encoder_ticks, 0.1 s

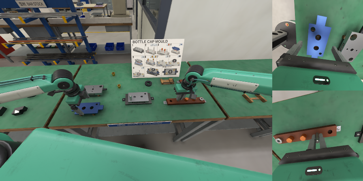R joints 96 47 -108 114 -92 77 -127, 526 -210 51, 1 -1 -100, -23 97 -2, 13. L joints 94 87 -103 138 83 -83 -26, 361 375 69, 0 0 -100, 98 22 0, 107. Torso joints 613. Camera 130 14 549, 63 11 -77, 17 -98 0
3145,2580,822,3340,997,2920,608,13,3121,3037,872,3615,2995,1098,1750,107,613

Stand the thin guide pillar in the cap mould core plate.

3145,2580,822,3339,998,2920,608,0,3121,3037,872,3615,2995,1098,1750,107,613
